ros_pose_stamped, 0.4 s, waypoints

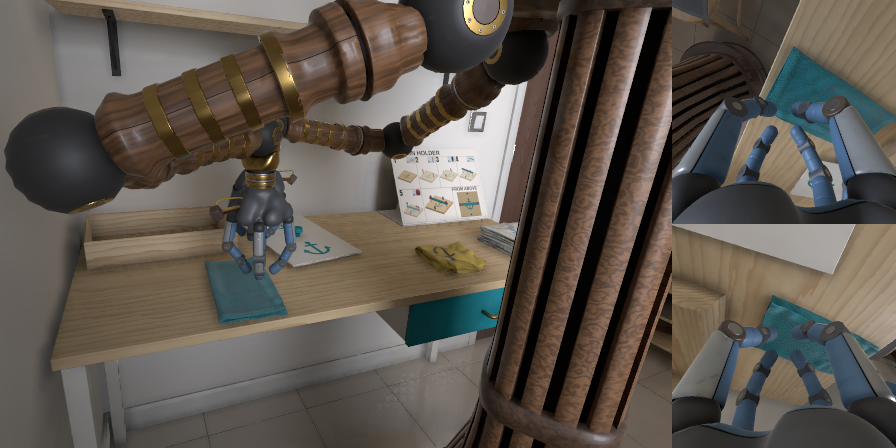R 625 -46 109, 8 12 -99, -55 83 6, 36, tips 0 -28 179, 28 0 179, 0 27 179, -27 0 179. L 468 114 110, 0 -1 -100, 80 60 -1, 36, tips 0 28 179, 28 0 179, 0 -28 179, -28 0 179. Base. Camera -69 766 498, 46 -83 -32, -86 -50 7
right_pose: {position: {x: 0.6247, y: -0.0457, z: 0.1086}, orientation: {x: -0.285, y: 0.956, z: 0.047, w: 0.058}}
right_gripper: {position: 0.0355}
right_thumb: {thumb_x: 0.0000, thumb_y: -0.0277, thumb_z: 0.1788}
right_index: {index_x: 0.0277, index_y: -0.0001, index_z: 0.1788}
right_middle: {middle_x: -0.0001, middle_y: 0.0275, middle_z: 0.1787}
right_ring: {ring_x: -0.0273, ring_y: -0.0002, ring_z: 0.1791}
left_pose: {position: {x: 0.4681, y: 0.1135, z: 0.1099}, orientation: {x: -0.446, y: -0.895, z: 0.004, w: 0.000}}
left_gripper: {position: 0.0357}
left_thumb: {thumb_x: 0.0000, thumb_y: 0.0278, thumb_z: 0.1788}
left_index: {index_x: 0.0279, index_y: 0.0003, index_z: 0.1789}
left_middle: {middle_x: -0.0002, middle_y: -0.0276, middle_z: 0.1789}
left_ring: {ring_x: -0.0278, ring_y: 0.0000, ring_z: 0.1787}
base: {forward: 0.0000, left: 0.0000, turn_left: 0.000}

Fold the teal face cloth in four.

right_pose: {position: {x: 0.5051, y: 0.0310, z: 0.0983}, orientation: {x: -0.148, y: 0.985, z: 0.063, w: 0.056}}
right_gripper: {position: 0.0357}
right_thumb: {thumb_x: 0.0000, thumb_y: -0.0278, thumb_z: 0.1788}
right_index: {index_x: 0.0279, index_y: -0.0001, index_z: 0.1787}
right_middle: {middle_x: -0.0002, middle_y: 0.0267, middle_z: 0.1788}
right_ring: {ring_x: -0.0273, ring_y: -0.0002, ring_z: 0.1792}
left_pose: {position: {x: 0.5077, y: 0.1806, z: 0.0952}, orientation: {x: -0.608, y: -0.792, z: 0.057, w: -0.005}}
left_gripper: {position: 0.0359}
left_thumb: {thumb_x: 0.0000, thumb_y: 0.0279, thumb_z: 0.1788}
left_index: {index_x: 0.0280, index_y: 0.0002, index_z: 0.1788}
left_middle: {middle_x: -0.0003, middle_y: -0.0277, middle_z: 0.1789}
left_ring: {ring_x: -0.0280, ring_y: 0.0000, ring_z: 0.1787}
base: {forward: -0.0001, left: 0.0000, turn_left: 0.000}
